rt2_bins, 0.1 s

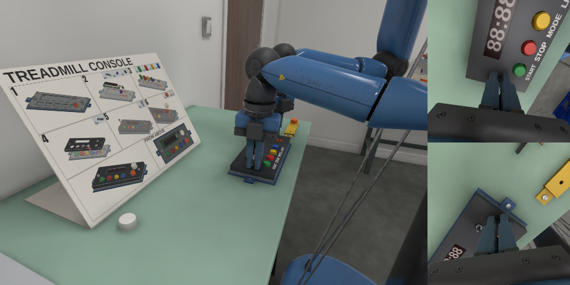R 348 -69 39, 0 0 -100, -66 -75 0, 9. L 348 152 39, 0 0 -100, -99 -11 0, 8. Base. Camera 223 675 328, 37 -83 -41, -91 -41 2

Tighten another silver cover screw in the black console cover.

0 128 128 128 127 128 89 255 128 128 128 128 128 89 255 128 128 128
